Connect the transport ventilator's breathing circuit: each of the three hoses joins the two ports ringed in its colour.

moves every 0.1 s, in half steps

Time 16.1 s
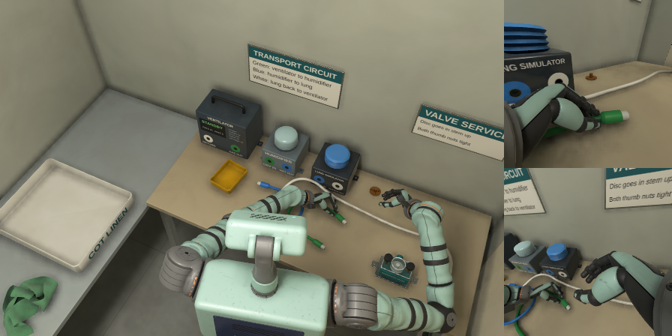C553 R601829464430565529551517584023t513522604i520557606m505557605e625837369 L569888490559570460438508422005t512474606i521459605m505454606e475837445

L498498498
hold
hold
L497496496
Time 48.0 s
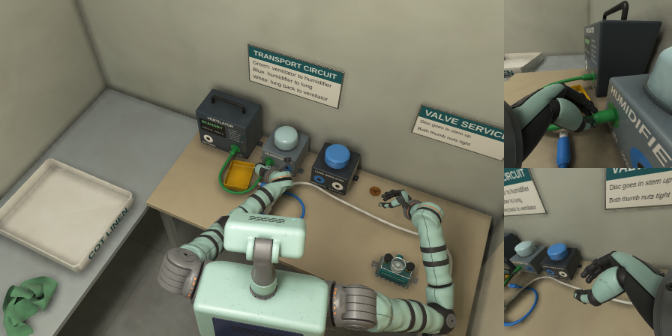C553 R600829463430565529551517584023t513522604i520557606m505557605e625837369 L504877536520572567596501471006t505469604i520453605m506448607e471840445

L504502512
L505500507
L502500498
L497500490
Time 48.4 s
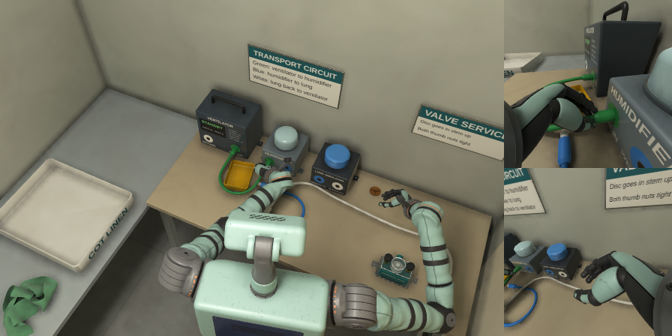C553 R601829464430566529551517584023t513522604i520557606m505557605e625837369 L504877536520572567596500471006t505468604i521453605m506448607e470842445

L494500489
L492498485
hold
hold
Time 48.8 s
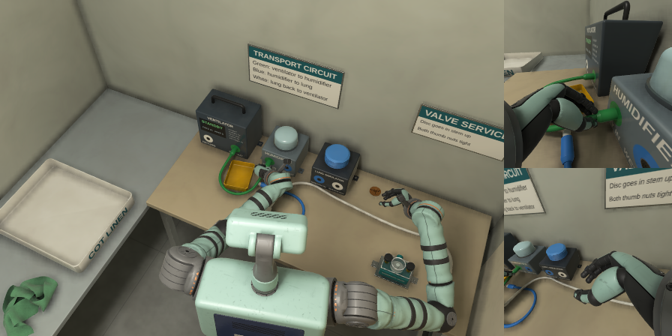C553 R601829464430565529551517584023t513522604i520557606m505557605e625837369 L504877535520572567596500471006t508469605i521454605m506448607e468845443

Lt505489497
L495496493t505488496i498504498m499509496
L495496495t505486496
L498498502t505485495i498505498m499510495
L503498510t505484495i499506498
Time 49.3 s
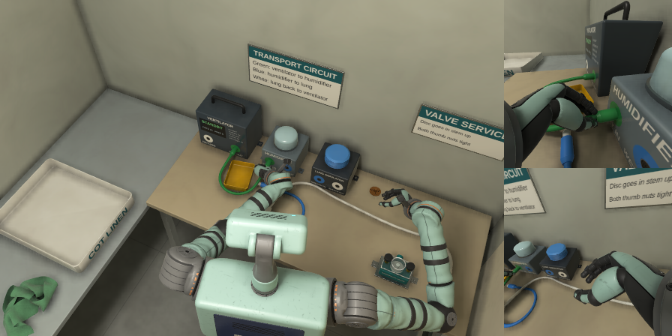C553 R601829464430566529551517584023t513522604i520557606m505557605e625837369 L504877535520572567596501471005t508469605i519454605m506448607e468844443

L508498513t505489497i500504499m499508496
L508500517t505490498i500503500m499508497
L508502517
L506504511
